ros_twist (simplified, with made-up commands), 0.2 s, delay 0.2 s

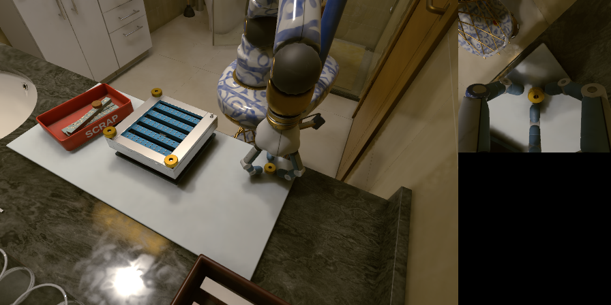R 388 276 17, 0 1 -100, 85 53 0, 38, tips 0 -27 133, 23 13 133, -23 14 132. Camera 722 414 481, -51 -39 -77, -65 76 4

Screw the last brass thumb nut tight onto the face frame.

twist: {linear: {x: 0.000, y: 0.000, z: 0.000}, angular: {x: 0.00, y: 0.00, z: 0.00}}
gripper: {position: 0.034}
thumb: {thumb_x: 0.000, thumb_y: 0.015, thumb_z: 0.000}
index: {index_x: -0.012, index_y: -0.005, index_z: 0.000}
middle: {middle_x: 0.010, middle_y: -0.010, middle_z: 0.000}
